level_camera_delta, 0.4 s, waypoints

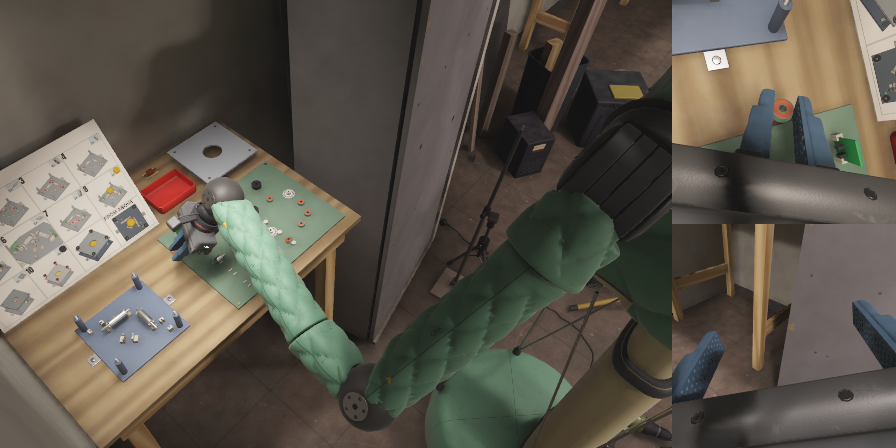R 548 1290 891, -98 14 17, 11 -34 93, 110. L -339 1039 745, -60 79 -11, -39 -17 91, 17. Base. Camera 1983, 2 78 63, 100 -3 0

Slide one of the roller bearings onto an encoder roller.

R500500501500500500500 L471499437533489453483
